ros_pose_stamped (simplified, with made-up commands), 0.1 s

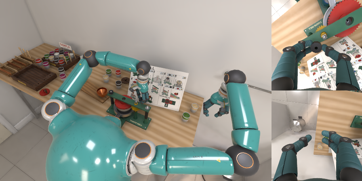R 399 -450 312, 0 0 -100, -15 99 -1, 27, tips 0 -23 146, 12 21 146, -12 22 147. L 383 -62 237, 0 0 -100, 54 84 0, 23, tips 0 21 145, 12 -19 146, -12 -20 147. Base. Camera -187 -289 926, 64 30 -71, 45 -89 3
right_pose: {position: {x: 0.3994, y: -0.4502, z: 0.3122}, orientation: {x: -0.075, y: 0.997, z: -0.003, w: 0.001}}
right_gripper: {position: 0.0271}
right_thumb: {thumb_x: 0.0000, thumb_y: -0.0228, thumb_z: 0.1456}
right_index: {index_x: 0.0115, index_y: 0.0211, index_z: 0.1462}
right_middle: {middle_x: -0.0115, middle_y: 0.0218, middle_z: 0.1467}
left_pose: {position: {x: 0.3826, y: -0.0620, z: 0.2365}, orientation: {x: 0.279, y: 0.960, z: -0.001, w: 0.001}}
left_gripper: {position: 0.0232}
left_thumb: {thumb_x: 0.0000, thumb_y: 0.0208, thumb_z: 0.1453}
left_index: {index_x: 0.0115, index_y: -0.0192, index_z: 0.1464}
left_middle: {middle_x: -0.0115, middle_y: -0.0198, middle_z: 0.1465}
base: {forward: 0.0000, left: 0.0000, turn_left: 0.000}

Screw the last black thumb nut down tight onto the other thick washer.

right_pose: {position: {x: 0.3994, y: -0.4500, z: 0.3123}, orientation: {x: -0.075, y: 0.997, z: -0.002, w: 0.001}}
right_gripper: {position: 0.0272}
right_thumb: {thumb_x: 0.0000, thumb_y: -0.0232, thumb_z: 0.1455}
right_index: {index_x: 0.0115, index_y: 0.0213, index_z: 0.1462}
right_middle: {middle_x: -0.0115, middle_y: 0.0217, middle_z: 0.1467}
left_pose: {position: {x: 0.3781, y: -0.0983, z: 0.2274}, orientation: {x: 0.210, y: 0.978, z: -0.002, w: 0.001}}
left_gripper: {position: 0.0085}
left_thumb: {thumb_x: 0.0000, thumb_y: 0.0116, thumb_z: 0.1424}
left_index: {index_x: 0.0115, index_y: -0.0122, index_z: 0.1444}
left_middle: {middle_x: -0.0115, middle_y: -0.0126, middle_z: 0.1446}
base: {forward: 0.0000, left: -0.0001, turn_left: 0.000}
